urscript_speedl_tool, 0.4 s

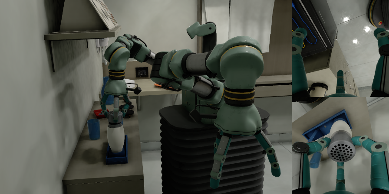R -133 359 1022, -10 100 0, -80 -8 -60, 50, tips 0 -31 145, 30 17 146, -29 17 146. L 186 323 551, 0 100 0, -24 0 97, 142, tips 0 82 147, 71 -41 147, -71 -41 147. Base. Camera 545, -1 27 96, 100 4 0

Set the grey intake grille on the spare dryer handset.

speedl(in_tool([0.000, -0.002, 0.016, -0.06, -0.04, 0.00]), a=5) # right
rq_move(191) # right
set_thumb([0.000, -0.004, 0.002]) # right
set_index([-0.001, 0.001, -0.002]) # right
set_middle([0.000, 0.000, 0.000]) # right
speedl(in_tool([0.000, 0.000, 0.000, 0.00, 0.00, 0.00]), a=5) # left
rq_move(0) # left
set_thumb([0.000, 0.000, 0.000]) # left
set_index([0.000, 0.000, 0.000]) # left
set_middle([0.000, 0.000, 0.000]) # left
set_base([0.000, 0.000, 0.000])
